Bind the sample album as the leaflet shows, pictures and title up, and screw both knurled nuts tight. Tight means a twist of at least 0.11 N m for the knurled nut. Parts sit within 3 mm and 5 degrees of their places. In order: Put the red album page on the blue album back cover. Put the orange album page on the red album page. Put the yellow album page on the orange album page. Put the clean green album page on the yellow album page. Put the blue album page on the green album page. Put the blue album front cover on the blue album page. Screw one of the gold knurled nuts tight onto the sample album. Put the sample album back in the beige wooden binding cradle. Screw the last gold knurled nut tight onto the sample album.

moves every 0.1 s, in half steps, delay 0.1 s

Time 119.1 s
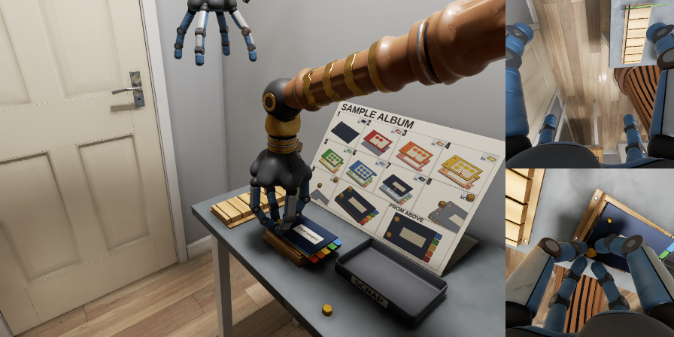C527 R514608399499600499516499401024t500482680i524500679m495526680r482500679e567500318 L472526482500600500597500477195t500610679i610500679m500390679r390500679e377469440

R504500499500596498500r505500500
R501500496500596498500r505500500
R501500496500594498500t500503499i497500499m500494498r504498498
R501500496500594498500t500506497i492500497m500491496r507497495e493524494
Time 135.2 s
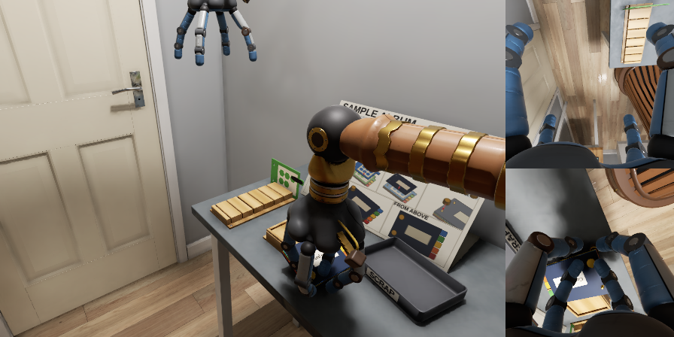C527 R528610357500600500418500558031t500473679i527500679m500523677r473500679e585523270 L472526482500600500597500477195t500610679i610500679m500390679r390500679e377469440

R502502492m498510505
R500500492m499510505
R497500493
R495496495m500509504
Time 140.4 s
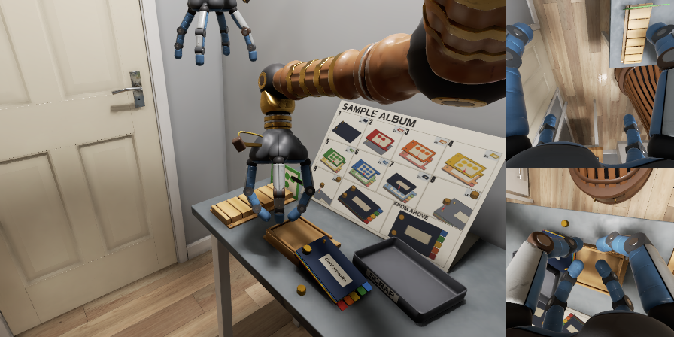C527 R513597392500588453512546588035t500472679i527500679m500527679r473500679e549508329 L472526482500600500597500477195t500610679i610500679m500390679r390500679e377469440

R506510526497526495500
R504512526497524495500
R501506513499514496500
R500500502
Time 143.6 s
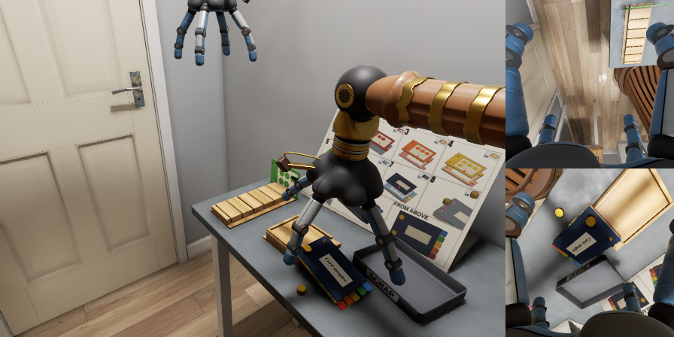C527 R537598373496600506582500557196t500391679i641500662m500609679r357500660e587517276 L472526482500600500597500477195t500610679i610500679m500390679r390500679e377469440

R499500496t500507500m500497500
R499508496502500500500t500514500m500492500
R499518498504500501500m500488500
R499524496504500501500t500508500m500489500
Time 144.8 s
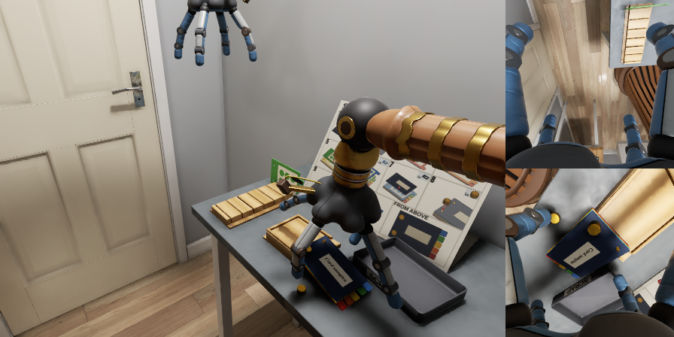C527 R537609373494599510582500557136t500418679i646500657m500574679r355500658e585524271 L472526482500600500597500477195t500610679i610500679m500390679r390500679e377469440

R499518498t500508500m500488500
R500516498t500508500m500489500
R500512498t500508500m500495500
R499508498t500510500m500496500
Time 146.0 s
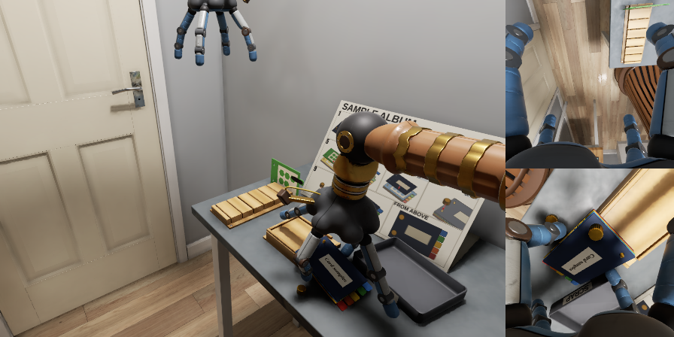C527 R537614373493599510582499557092t500443679i644500659m500555679r356500659e583526271 L472526482500600500597500477195t500610679i610500679m500390679r390500679e377469440

Rt500506500
Rt500502499m500496499
Rt500506498i499500501m500489497r501500501
Rt500510496i495500504m500482495r505500504
Rt500512497i491500507m500481495r509500507
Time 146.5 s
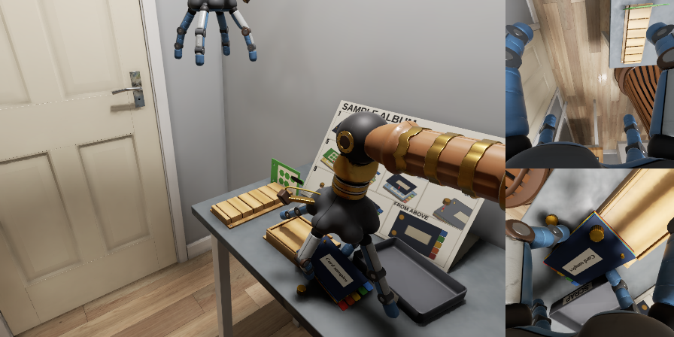C527 R537614373493599510582499557086t500447678i642500661m500553678r357500661e583526271 L472526482500600500597500477195t500610679i610500679m500390679r390500679e377469440

R499498498t500512497i491500507r509500507
Ri492500506m501482495r508500506
Ri492500505r508500505
Ri492500505r508500505
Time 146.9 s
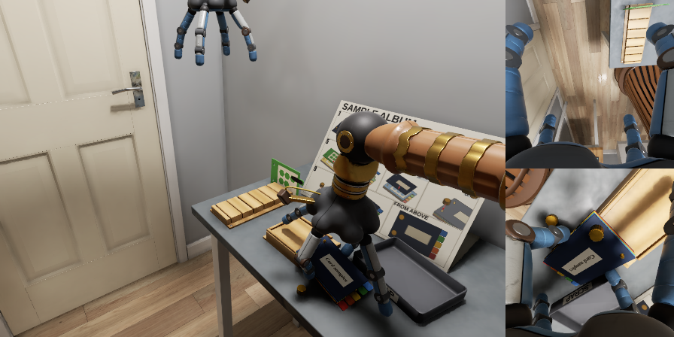C527 R537614373493599510582499557085t500448678i632500669m500553678r368500669e583526271 L472526482500600500597500477195t500610679i610500679m500390679r390500679e377469440

Ri493500504r508500505
R499496498i492500504m500482495r508500505
R498490500495500497500
R495482503489500493500i494500503
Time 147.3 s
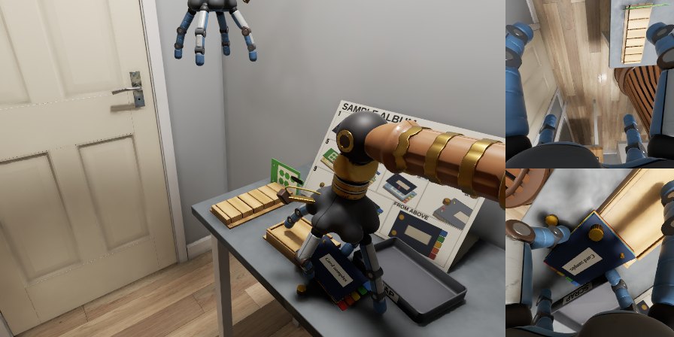C527 R537613373494599509582500557085t500448678i622500674m500552678r378500675e583525272 L472526482500600500597500477195t500610679i610500679m500390679r390500679e377469440

R491478510488500491500i494500503
R489480514486500489500e489474565
R486480515486500489500e484472570
R484480517486500489500
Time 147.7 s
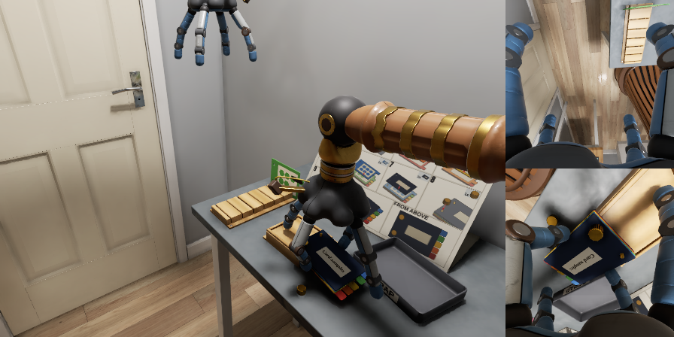C527 R535609375502600498582499558085t500448678i617500677m500552678r379500675e581520285 L472526482500600500597500477195t500610679i610500679m500390679r390500679e377469440

R485482519486498489500
R486484517486498491500
R490488508
R496494501499500498500
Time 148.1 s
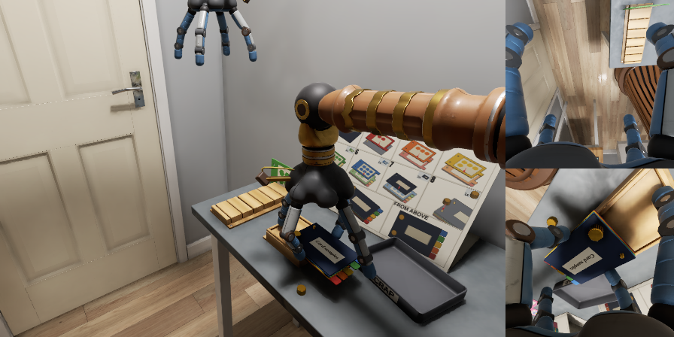C527 R532606379508599490581500558085t500448678i616500677m500552678r379500675e577517295 L472526482500600500597500477195t500610679i610500679m500390679r390500679e377469440

hold
R501498496
hold
hold
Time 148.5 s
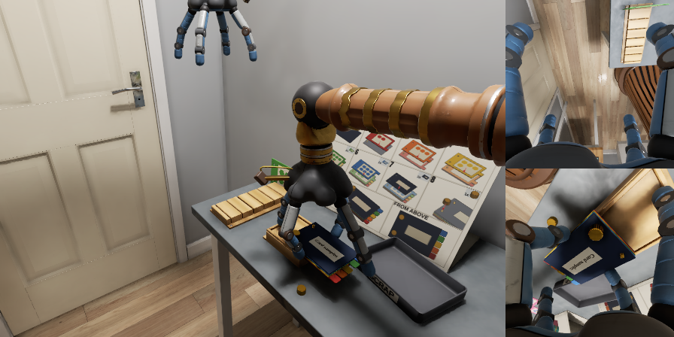C527 R533606379509599489581499558085t500448678i616500677m500552678r379500675e576517296 L472526482500600500597500477195t500610679i610500679m500390679r390500679e377469440

hold
hold
hold
R492496519
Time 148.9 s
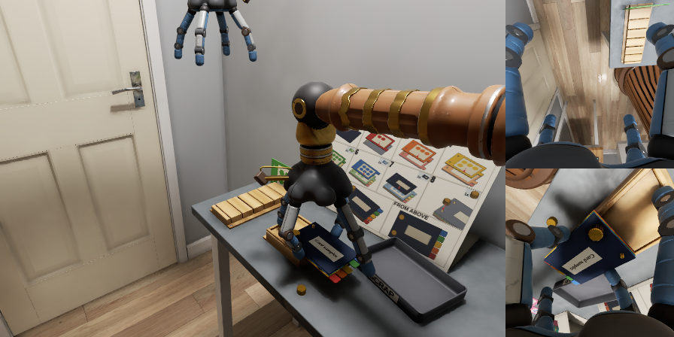C527 R532606379509599489581499558085t500448678i616500677m500552678r379500675e576517297 L472526482500600500597500477195t500610679i610500679m500390679r390500679e377469440

R485496540499500498500
R479498548497498497500e461488561
R479500546497498497500e462486559
R482500541
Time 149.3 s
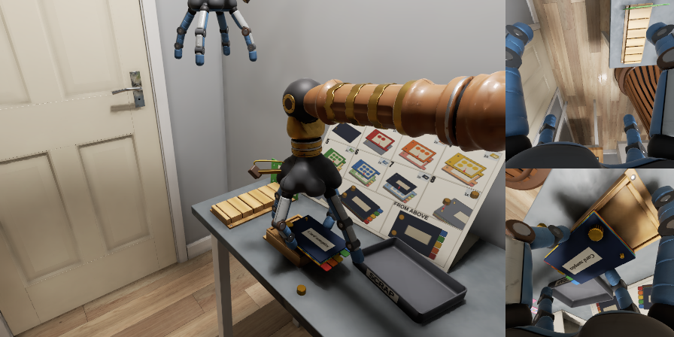C527 R529606389510599487581499559085t500448678i616500677m500552678r379500675e569515308 L472526482500600500597500477195t500610679i610500679m500390679r390500679e377469440

R486502534499500498500
R488506524
R490508516
R494506507502500499500
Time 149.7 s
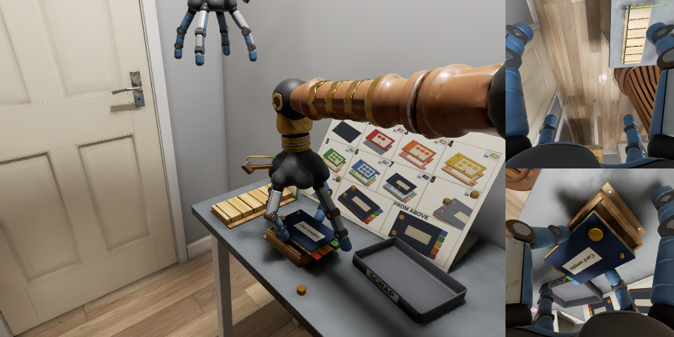C527 R526608396511598485581499559085t500448678i616500677m500552678r379500675e563515314 L472526482500600500597500477195t500610679i610500679m500390679r390500679e377469440

hold
R499498498
hold
hold
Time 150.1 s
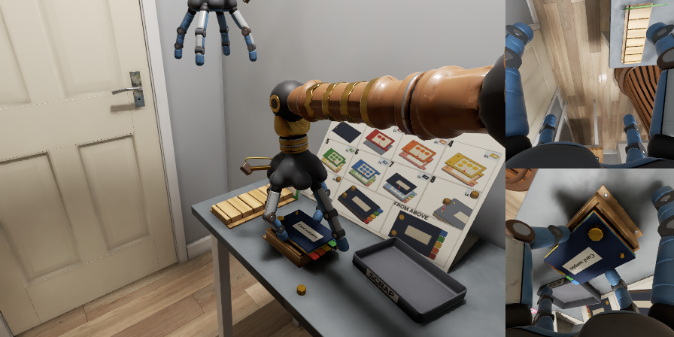C527 R526609396512598486581498559085t500448678i616500677m500552678r379500675e562515314 L472526482500600500597500477195t500610679i610500679m500390679r390500679e377469440

hold
R501500496498498500500
R501502496
R499504498
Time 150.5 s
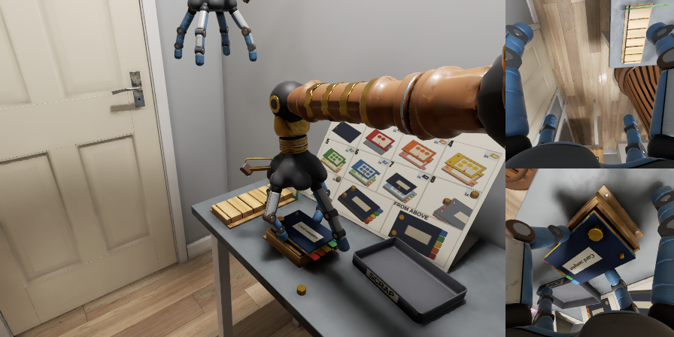C527 R526609396512598485580499559085t500448678i616500677m500552678r379500675e562515315 L472526482500600500597500477195t500610679i610500679m500390679r390500679e377469440

R499504498
R500502498498500500500
R500502498
hold
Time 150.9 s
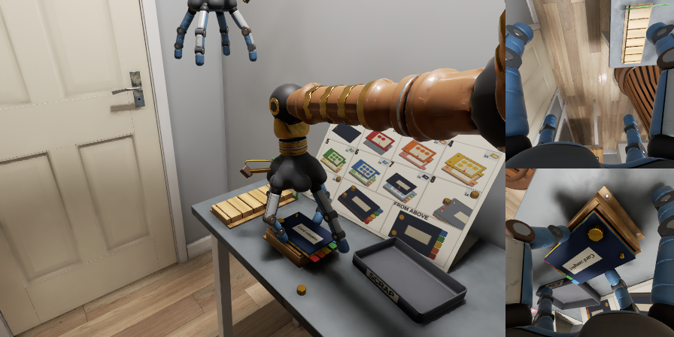C527 R526610396512598484580499559085t500448678i616500677m500552678r379500675e561516315 L472526482500600500597500477195t500610679i610500679m500390679r390500679e377469440

R499502498500500498500
hold
R499500496
hold
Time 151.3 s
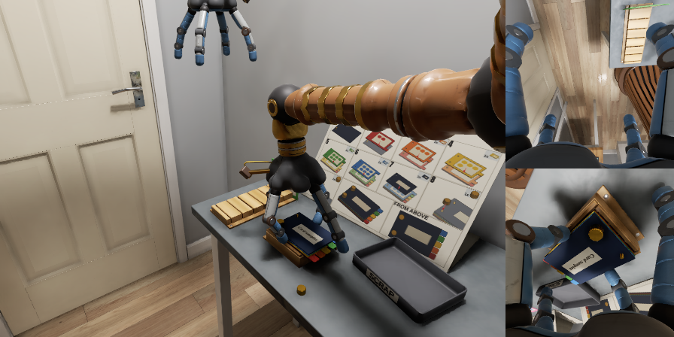C527 R526611396514598485581498559085t500448678i616500677m499552678r379500675e561516316 L472526482500600500597500477195t500610679i610500679m500390679r390500679e377469440

hold
Rt500506498m500491498
Rt500501500m500499500
Rt500499500m500501500
Rt500498500m500501500
Rt500497500m500501500
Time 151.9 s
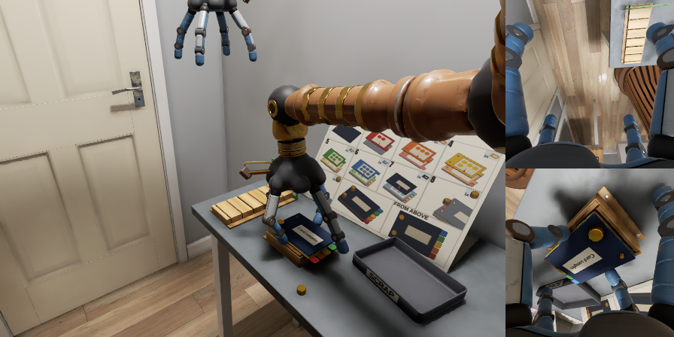C527 R526611396513598484580499559088t500447679i616500677m499554679r379500675e561516315 L472526482500600500597500477195t500610679i610500679m500390679r390500679e377469440

Rt500497500m500502500
Rt500491500i512500494m500509500r490500494
Rt500489500i519500489m501511500r486500491
Rt500492500i522500486r486500491
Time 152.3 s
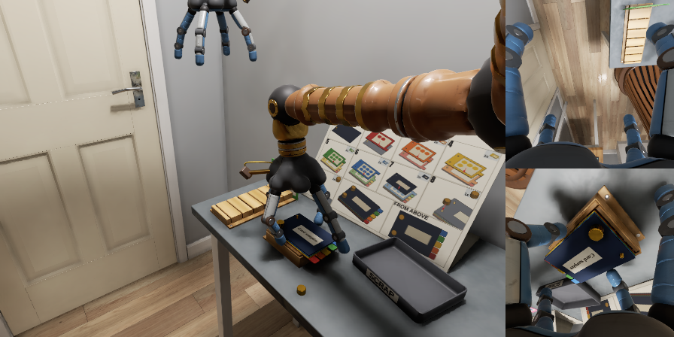C527 R526611396513598484580499559100t500440679i623500674m499559679r374500673e561516315 L472526482500600500597500477195t500610679i610500679m500390679r390500679e377469440

Ri516500489r487500490
Ri511500491r488500491
Ri506500495
R499490498i503500497r495500495
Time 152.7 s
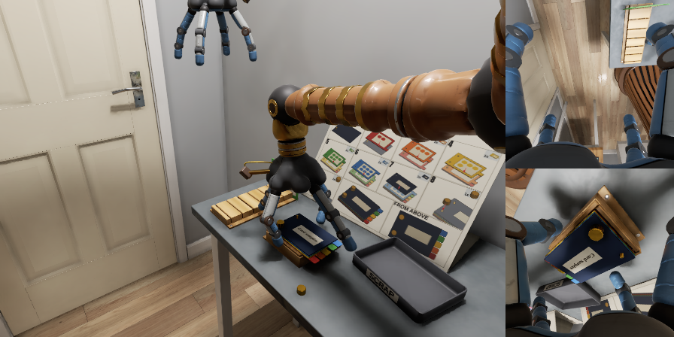C527 R526611396513598484580499559112t500434679i642500661m500566679r357500660e561516315 L472526482500600500597500477195t500610679i610500679m500390679r390500679e377469440

R499476498i503500497
R501466494501500502500i505500496e510484502
R502460490503498503500e519478496
R502454482507494506500t500494500m500506500r499500500
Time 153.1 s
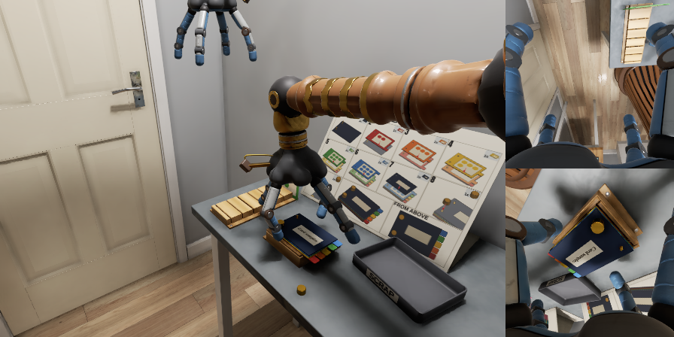C527 R526604395512598486580499560112t500434679i643500660m500566679r355500658e564513314 L472526482500600500597500477195t500610679i610500679m500390679r390500679e377469440

R503448470512490511500t500489500m500511500
R505444460515486516500t500484500m500516500
R506444456517484516500t500483500m500518500
R504458464511488513500t500487500m500514500
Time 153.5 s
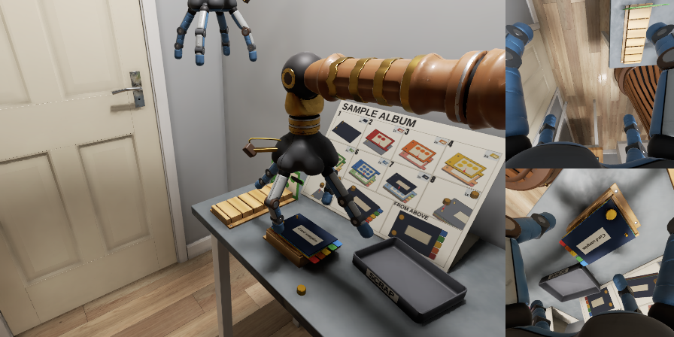C527 R527592388503600498574499568145t500417679i644500659m500582679r354500658e577512300 L472526482500600500597500477195t500610679i610500679m500390679r390500679e377469440

R502480482
R499496496500500502500
hold
hold
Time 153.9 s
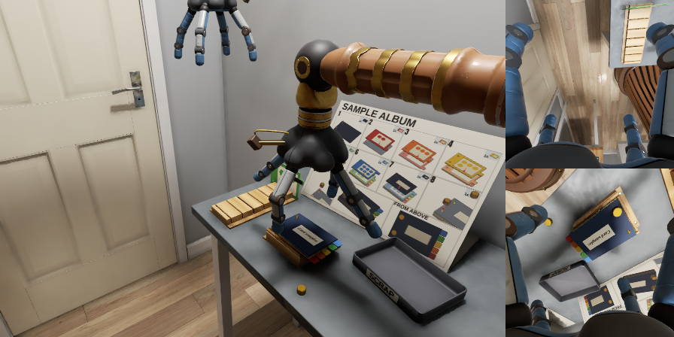C527 R527590387501600500572499569159t500411679i644500659m500589679r354500658e579512297 L472526482500600500597500477195t500610679i610500679m500390679r390500679e377469440

Rt500499500i501500499m500502500r502500501
Rt500494501i492500506m500507501r510500508
Rt500491502i479500514m500513501r522500515
Rt500486501i477500515m500516500r529500517
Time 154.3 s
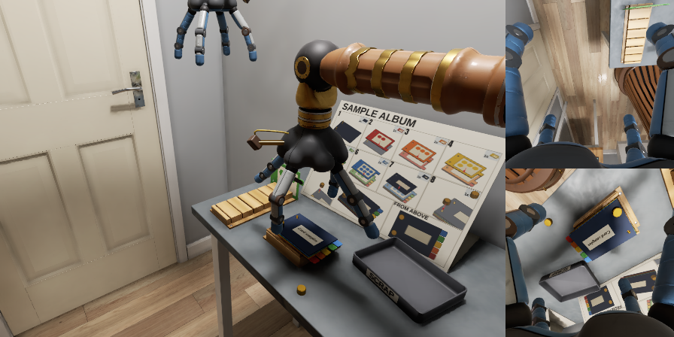C527 R527590386501600500572500569173t500404680i633500668m500597680r364500666e579512296 L472526482500600500597500477195t500610679i610500679m500390679r390500679e377469440

Rt500485499i477500510m500513499r526500513
Rt500491499
Rt500496499i494500500
hold
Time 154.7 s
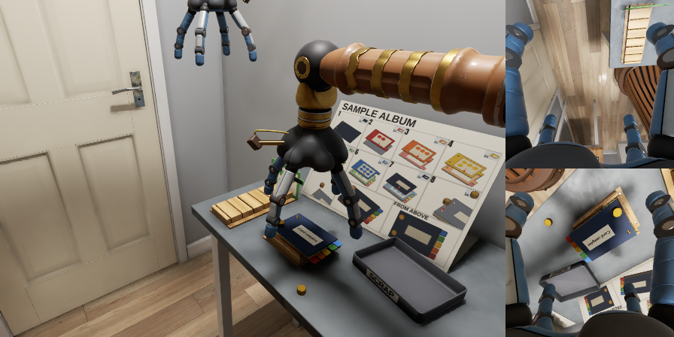C527 R527590387501600500572500569196t500391679i609500679m500610679r389500678e579512297 L472526482500600500597500477195t500610679i610500679m500390679r390500679e377469440

hold
R498500489500488500500t500506500i495500500m500494500r507500500e503490503
R498502483500476500500t500512500i489500500m500488500r512500500
R500504482500472500500t500511500i488500500m500488500r512500500
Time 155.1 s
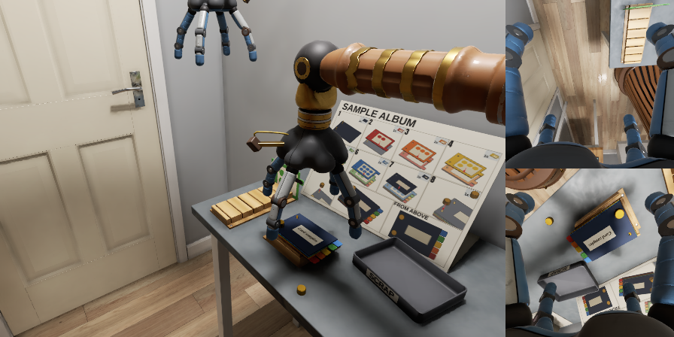C527 R527590385501600500568500574192t500394679i606500679m500606679r394500679e580511296 L472526482500600500597500477195t500610679i610500679m500390679r390500679e377469440

R500504482500474500500t500508500i489500500m500489500r512500500
R501502480500474500500t500505500i489500500m500489500r512500500
R499502479500472500500t500505500i489500500m500489500r512500500
R498504481500472500500t500506500i489500500m500489500r512500500
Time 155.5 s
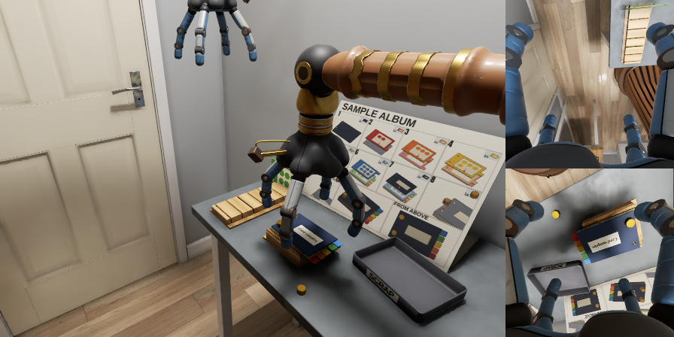C527 R527592381501600500548499588163t500407679i589500679m500589679r412500679e582510293 L472526482500600500597500477195t500610679i610500679m500390679r390500679e377469440

R498504481500474500500t500507500i489500500m500489500r512500500e507490497
R500504482500474500500t500508500i489500500m500488500r512500500e507488497
R500504482500474502500t500509500i489500500m500488500r512500500e505492495
R499506479500474502500t500509500i488500500m500488500r512500500
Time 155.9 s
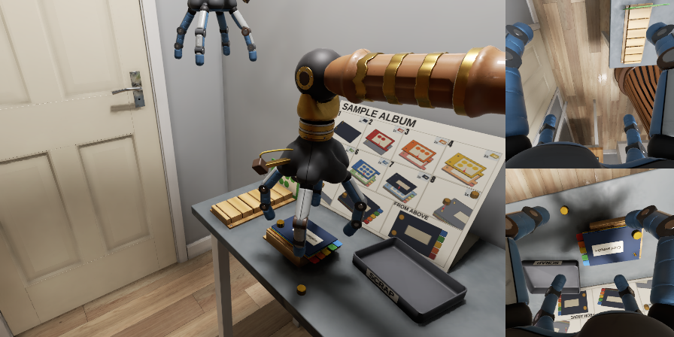C527 R526593378500600500529500596139t500416679i576500679m500575679r427500679e584508292 L472526482500600500597500477195t500610679i610500679m500390679r390500679e377469440

R499508479500474500500t500509500i488500500m500488500r512500500
R499510479500474500500t500509500i488500500m500488500r512500500
R499510479500474500500t500509500i488500500m500488500r512500500
R499514479500472500500t500510500i488500500m500488500r512500500
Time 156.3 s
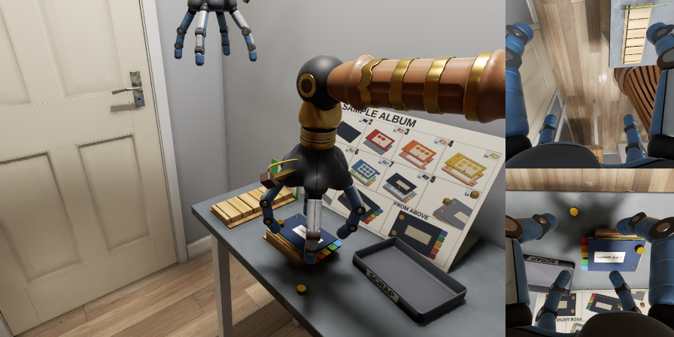C527 R526595374500600500511500599116t500427679i563500679m500562679r439500679e585507290 L472526482500600500597500477195t500610679i610500679m500390679r390500679e377469440

R499518479500472500500t500512500i488500500m500488500r512500500
R499522477498474500500t500512500i487500500m500487500r512500500e504494499
R499524477500474500500t500512500i487500500m500487500r512500500
R499526477500474500500t500513500i487500500m500487500r512500500
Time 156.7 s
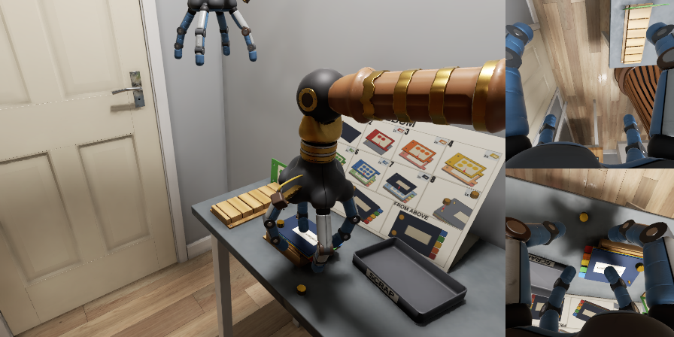C527 R526601369500600500487500599083t500443679i546500679m500545679r456500679e587507288 L472526482500600500597500477195t500610679i610500679m500390679r390500679e377469440

R499526479500476500500t500513500i487500500m500487500r512500500
R499516485500484500500t500513500i487500500m500487500r512500500
Rt500513500i489500500m500494500r507500500
Rt500513499i493500499m500494499r506500499
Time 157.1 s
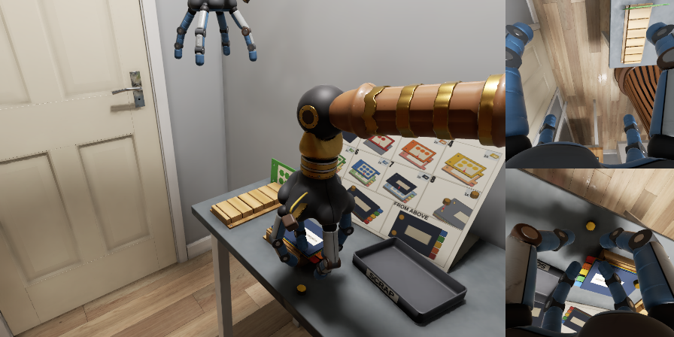C527 R526604367500600500475500597052t500460679i531500680m500531679r469500679e587507286 L472526482500600500597500477195t500610679i610500679m500390679r390500679e377469440

R499498498t500513499i496500499m500496499
Rt500505498i490500496m500488496r510500497
Rt500501500i499500500m500498500r502500500
R497502495t500501499i498500499m500498499r501500499
